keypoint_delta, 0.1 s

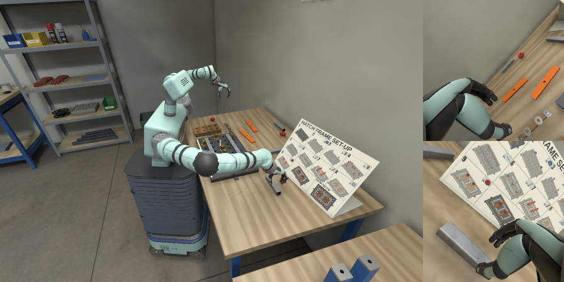R 282 738 741, 0 100 0, 99 0 17, 40, tips 13 13 105, 18 66 105, 3 66 105. L 61 522 1372, 0 100 0, -97 0 -25, 45, tips 13 -10 104, 17 -67 105, 3 -69 105. Base. Camera 762, -3 54 84, 100 5 0

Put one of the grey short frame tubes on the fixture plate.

R500514498496500501505499503t500500500i500500500m500500500 L500500500496500499505500501t500501500i500499500 B500500500
